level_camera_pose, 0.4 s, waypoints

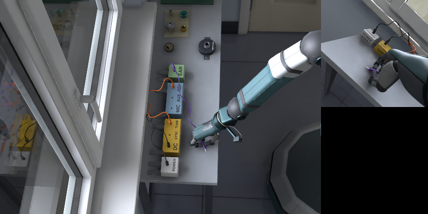R 24 1772 829, -5 99 -9, -100 -5 -5, 0, tips 17 37 105, 21 54 107, 6 44 69. Camera 1766, -6 87 49, 100 7 0
R506943457495599491400495495000t500500500i500500500m500500500

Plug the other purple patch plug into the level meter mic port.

R506941457495599491400495495000t501512495i500488493m500500496
